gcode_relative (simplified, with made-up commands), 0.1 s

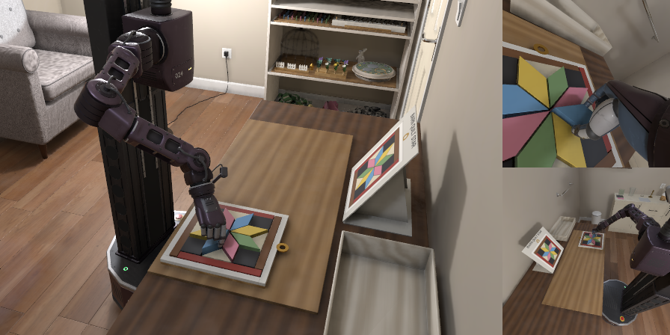R 475 -404 54, 0 -2 -100, 82 -57 1, 22, tips 13 14 105, 13 62 105, 6 37 57, -8 35 51, -18 33 46. Base. Camera 923 -1150 824, -36 76 -54, 89 45 3

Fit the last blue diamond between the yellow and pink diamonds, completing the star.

G91 G1 X0.0 Y0.0 Z0.0 A0.0 B0.0 C0.0 S7.4
M100 (thumb) -0.8 -2.6 0.2
M100 (index) -0.5 2.7 0.6
